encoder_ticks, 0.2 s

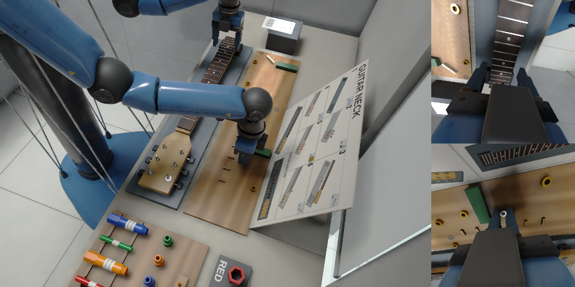R joints -16 28 61 0 -89 17, 579 -68 20, 0 0 -100, -1 -100 0, 15. L joints 18 -3 114 0 -111 -109, 392 320 81, 0 0 -100, -100 1 0, 68. Torso joints 725. Base. Camera 631 -537 742, -16 55 -82, 94 33 3
1861,2368,2738,2048,1038,2244,15,2257,2015,3343,2046,787,809,68,725,0,0,2048

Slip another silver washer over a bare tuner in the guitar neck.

1861,2367,2746,2048,1031,2243,13,2257,2016,3342,2046,786,809,68,725,0,0,2048
